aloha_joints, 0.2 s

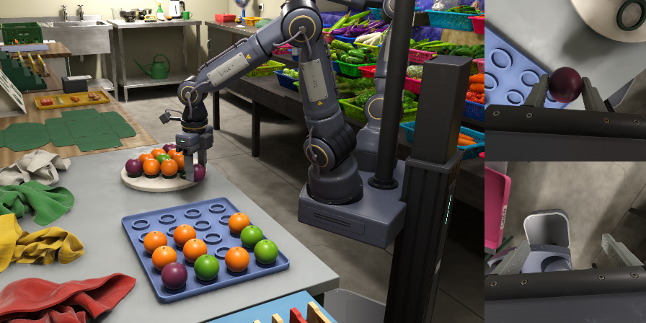R joints -2 6 19 78 -21 104 17, 385 -225 330, 0 0 -100, 0 -100 0, 110. L joints -9 8 -42 107 -14 57 -18, 341 425 86, 0 0 -100, 12 -99 0, 48. Torso joints 463. Base. Camera -442 1309 586, 54 -76 -37, -81 -58 0
[-0.157, 0.135, -0.736, 1.872, -0.250, 0.991, -0.322, 0.43, -0.038, 0.100, 0.330, 1.353, -0.369, 1.808, 0.303, 1.00, 0.463, 0.000, 0.000, 0.000]

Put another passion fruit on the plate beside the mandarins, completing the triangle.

[-0.202, 0.230, -0.675, 1.799, -0.196, 1.014, -0.268, 0.41, -0.037, 0.101, 0.329, 1.353, -0.368, 1.809, 0.303, 1.00, 0.463, 0.000, 0.000, -0.001]
